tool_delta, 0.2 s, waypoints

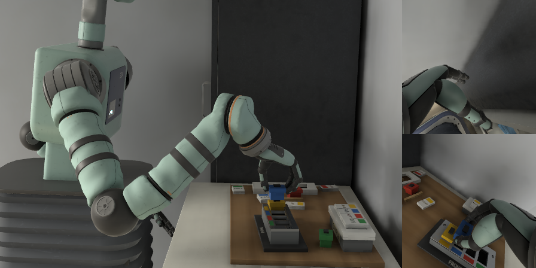R 159 338 1134, 1 94 33, 100 -1 1, 28, tips 13 17 104, 17 58 105, 4 59 105. L -103 628 1659, 59 52 -62, -34 -54 -77, 81, tips 13 10 103, 18 -89 104, 3 -89 105. Base. Camera 1301, 0 20 98, 100 0 0

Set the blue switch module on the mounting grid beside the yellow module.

R484501513500499500486t502525493i501485496m500491497 L500500499500501501500 B501501499
